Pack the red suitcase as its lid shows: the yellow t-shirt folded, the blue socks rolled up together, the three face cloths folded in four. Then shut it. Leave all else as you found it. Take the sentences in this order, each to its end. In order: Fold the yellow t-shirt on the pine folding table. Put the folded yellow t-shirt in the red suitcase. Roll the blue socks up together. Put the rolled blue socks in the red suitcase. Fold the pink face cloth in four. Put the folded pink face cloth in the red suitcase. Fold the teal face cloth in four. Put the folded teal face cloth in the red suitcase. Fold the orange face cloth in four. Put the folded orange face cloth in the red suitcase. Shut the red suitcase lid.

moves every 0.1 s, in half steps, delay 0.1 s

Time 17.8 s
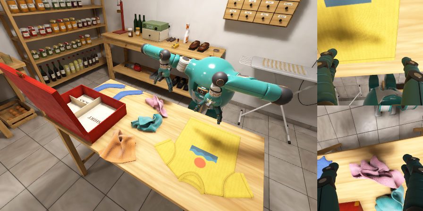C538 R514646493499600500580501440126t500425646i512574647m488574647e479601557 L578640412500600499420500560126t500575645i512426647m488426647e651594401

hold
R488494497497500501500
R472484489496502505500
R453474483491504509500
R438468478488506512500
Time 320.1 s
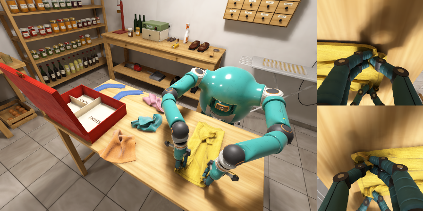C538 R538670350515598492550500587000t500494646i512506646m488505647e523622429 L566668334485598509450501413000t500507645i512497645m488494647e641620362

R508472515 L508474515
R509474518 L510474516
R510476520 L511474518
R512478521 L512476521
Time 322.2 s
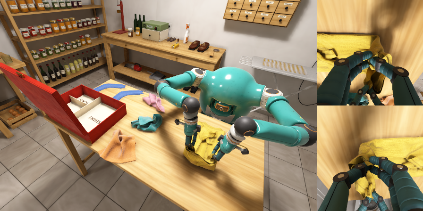C538 R550654370515598491550500587000t500494646i512506646m488505647e511616440 L578652353485598510450501413000t500507645i512497645m488494647e658613357

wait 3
R504494506 L504496506
R507490514 L508490515
R511484523 L514486522
R514484526 L516484527
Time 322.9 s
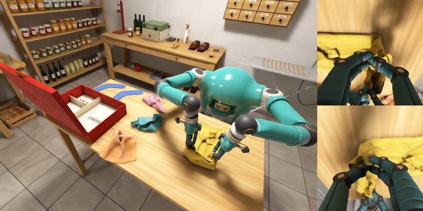C538 R551652372515598491550500586000t500494646i512506646m488505647e511616441 L579650355485598510450501413000t500507645i512497645m488494647e659613357

R515484529 L518484528
R515486529 L518486528
R515488529 L518490528498500499500
R513490528 L518492528
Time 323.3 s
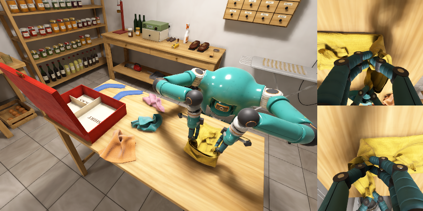C538 R554649378515598491550500587000t500494646i512506646m488505647e509614444 L583647361485598509450501413000t500507645i512497645m488494647e662612356

R513494528502500501500 L518492528
R515496529 L518494528
R517498530 L517498530
R517500530 L517502530
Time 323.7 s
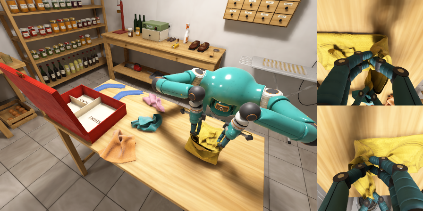C538 R558648385515599491550500586000t500494646i512506646m488505647e507614446 L587646368485599508450500413000t500507645i512497645m488494647e666611356

R516502532 L520504529
R516504532 L520504529
R517506530 L519504531
R515506529e491496515 L519504531
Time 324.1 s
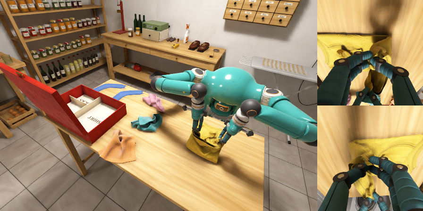C538 R561648391515598491550500586000t500494646i512506646m488505647e505614448 L590647374485599508450500413000t500507645i512497645m488494647e669611356

R514506531 L518506528
R517506530 L518506528
R515508529 L518508528
R516506527 L516506527
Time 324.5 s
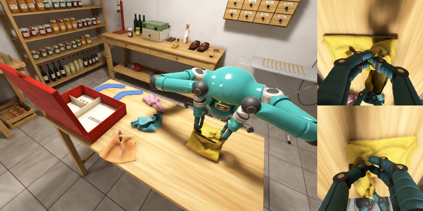C538 R564650397515598491550500586000t500494646i512506646m488505647e504614451 L594648380485599508450500413000t500507645i512497645m488494647e672611355

R516510527 L516510527
R516512527 L516512527
R514514526 L517514525
R514516526 L517516525
